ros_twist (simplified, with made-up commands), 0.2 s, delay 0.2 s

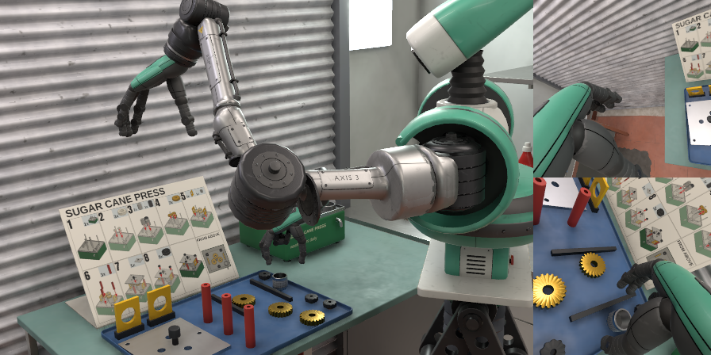R 432 -245 105, 0 0 -100, 98 21 0, 67, tips 15 6 124, 24 88 126, 6 88 126, -10 40 66, -22 39 59. L 504 207 526, 0 0 -100, -100 0 0, 96, tips 15 12 123, 21 -106 124, 4 -106 125, -13 -107 122, -28 -104 102. Base. Camera -48 1209 739, 33 -91 -26, -94 -33 -4

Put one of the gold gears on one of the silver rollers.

right_twist: {linear: {x: -0.021, y: 0.157, z: -0.113}, angular: {x: -0.01, y: -0.03, z: 0.47}}
right_gripper: {position: 0.068}
right_thumb: {thumb_x: 0.000, thumb_y: 0.000, thumb_z: 0.000}
right_index: {index_x: 0.000, index_y: 0.000, index_z: 0.000}
right_middle: {middle_x: 0.000, middle_y: 0.000, middle_z: 0.000}
right_ring: {ring_x: 0.000, ring_y: 0.000, ring_z: 0.000}
right_little: {little_x: 0.000, little_y: 0.000, little_z: 0.000}
left_twist: {linear: {x: 0.000, y: 0.000, z: 0.000}, angular: {x: 0.00, y: 0.00, z: 0.00}}
left_gripper: {position: 0.096}
left_thumb: {thumb_x: 0.000, thumb_y: 0.000, thumb_z: 0.000}
left_index: {index_x: 0.000, index_y: 0.000, index_z: 0.000}
left_middle: {middle_x: 0.000, middle_y: 0.000, middle_z: 0.000}
left_ring: {ring_x: 0.000, ring_y: 0.000, ring_z: 0.000}
left_little: {little_x: 0.000, little_y: 0.000, little_z: 0.000}
cmd_vel: {linear: {x: 0.000, y: 0.000}, angular: {z: 0.00}}
